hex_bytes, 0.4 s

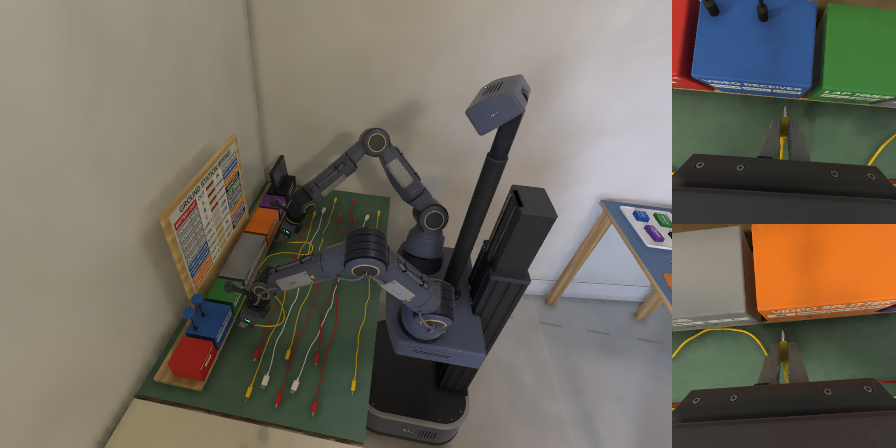R -178 938 1009, -42 91 8, 18 0 98, 10. L -246 938 638, -42 90 8, 18 -1 98, 10. Base. Camera 988, 2 65 76, 100 -4 0

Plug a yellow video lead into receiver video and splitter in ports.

84280D81A800800800FFF8367F48127FD7F8804FFF800800800
